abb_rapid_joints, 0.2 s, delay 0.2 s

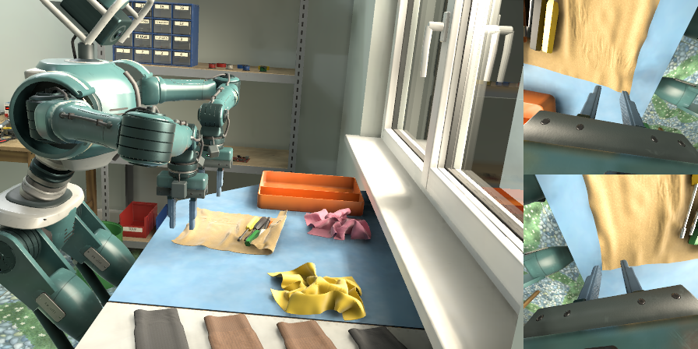R joints 94 40 -105 135 83 -79 5, 296 -116 787, 1 1 -100, 100 0 1, 35. L joints 92 34 -98 126 87 -84 3, 327 87 805, 1 0 -100, -100 0 -1, 35. Torso joints 266. Base. Camera 541 -1229 1242, -6 96 -28, 100 7 6
T_ROB_R: MoveAbsJ [94.1,40.0,-104.7,134.7,83.2,-78.6,5.1], vmax, fine, tool0;
T_ROB_R: g_MoveTo 35.2;
T_ROB_L: MoveAbsJ [91.7,33.9,-97.6,126.3,86.6,-84.0,2.6], vmax, fine, tool0;
T_ROB_L: g_MoveTo 34.6;
Set_torso [265.9];
Set_base [0.0,0.0,0.0];

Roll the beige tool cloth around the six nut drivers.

T_ROB_L: MoveAbsJ [92.3,32.4,-95.9,117.0,89.1,-85.1,-5.4], vmax, fine, tool0;
Set_base [-0.2,0.1,0.0];
